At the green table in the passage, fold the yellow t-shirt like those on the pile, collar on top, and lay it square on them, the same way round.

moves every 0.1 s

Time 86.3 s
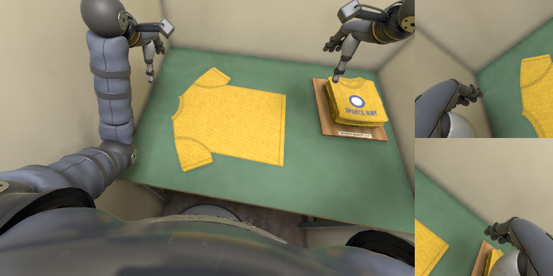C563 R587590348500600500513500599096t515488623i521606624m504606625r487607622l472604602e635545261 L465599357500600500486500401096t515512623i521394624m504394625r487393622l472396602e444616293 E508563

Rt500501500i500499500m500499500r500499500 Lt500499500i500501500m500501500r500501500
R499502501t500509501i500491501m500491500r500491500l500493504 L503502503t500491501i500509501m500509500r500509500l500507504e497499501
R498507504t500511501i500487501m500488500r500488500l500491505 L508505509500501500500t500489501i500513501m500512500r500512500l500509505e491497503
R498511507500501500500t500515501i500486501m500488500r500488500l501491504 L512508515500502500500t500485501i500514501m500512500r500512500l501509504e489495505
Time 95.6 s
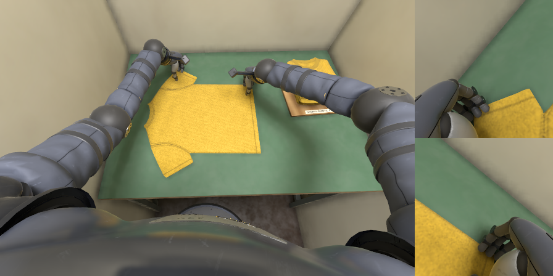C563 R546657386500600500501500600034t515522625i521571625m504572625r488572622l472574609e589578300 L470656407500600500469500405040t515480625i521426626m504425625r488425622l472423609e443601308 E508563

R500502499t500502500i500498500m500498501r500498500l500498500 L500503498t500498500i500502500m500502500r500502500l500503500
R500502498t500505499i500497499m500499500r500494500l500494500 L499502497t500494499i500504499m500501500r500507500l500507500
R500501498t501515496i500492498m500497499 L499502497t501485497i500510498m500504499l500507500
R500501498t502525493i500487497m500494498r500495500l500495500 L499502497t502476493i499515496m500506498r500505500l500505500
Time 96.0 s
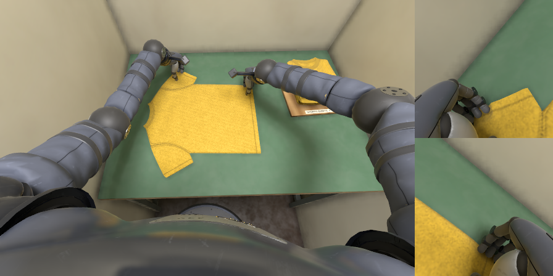C563 R546657385500600500501500600027t515527624i521568625m504570625r488568622l472570609e590578300 L470657406500600500469500405032t515475624i521429625m504427625r488431622l472429609e442602307 E508563

R500501498t504532487i499483495m500491497 L498502497t503468488i499519495m500509498r500503500l500503500
R500500498t503524490i499486496m500492498r500498500l500498500 L498501498t503474489i499515495m500509498r500503500l500503500
R500500497t502513494i500491497m500493498r500496500l500496500 L499500498t502484493i500511497m500507499r500504500l500504500
R500500497t501508498i500490497m500495500r500496500l500495500 L499500497i500512497m500505500r500505500l500505500
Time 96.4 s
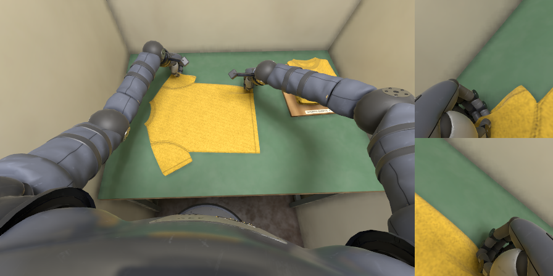C563 R546657384500600500501500600000t517551616i520558623m504562622r488565622l472567609e591578299 L470657405500600500469500405000t516453618i520440623m504436623r488434622l472432609e441603306 E508563

R500500498t498480508i500503502m500501503r500498500l500498500 L499500497m500504500r500505500l500505500
R500500498t499488506i500502501m500504502r500497500l500498500 L499500497t502486493i499515495m500505499r500505500l500505500
R500500497t499484507i500502502m500501503r500498500 L498501497t502486494m500505499r500504500
Rt500501500i500500501m500500501r500496500l500496500 Lt502484493i499516495r500503500l500503500
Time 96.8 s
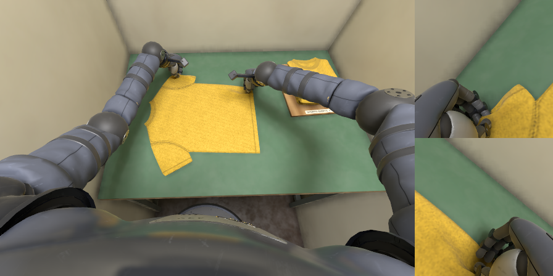C563 R546657383500600500501500600007t515539623i521560624m504562624r488560622l472563609e592578299 L470657404500600500469500405000t516453618i520440624m504441623r488441622l472439609e440605304 E508563

R500501498t502516494i500492497m500496498 L499501498t503483492i500518494m500504499r500502500
R500501497t504530485i499484493m500491496r500497500l501496500 L499501497t503482490i500519493m500505498r500502500l500502500
Rt504527486i499485493m500491496 Lt503480489i499520492m500506498r500503500l500503500
Rt503520489
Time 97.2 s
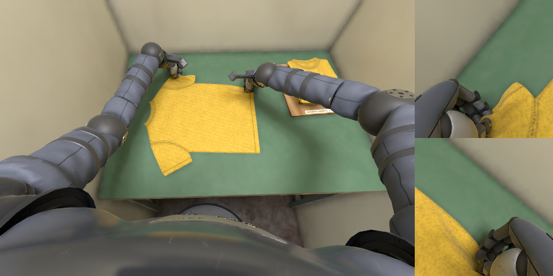C563 R546657382500600500501500600000t515551618i521557624m504555622r488557622l473558609e592578298 L469657403500600500469500405000t517452619i522441625m504443622r488443622l472441609e439605304 E508563

Rt504517491r500499500 Lr500502500
Ri499485494m501496499r500499500 Li498520492l501501500
Rt500490506i500500502m500500503r500495500l500495500 Lt503480489m501505498r500501500
Rr500495500 Li499521492l500501500
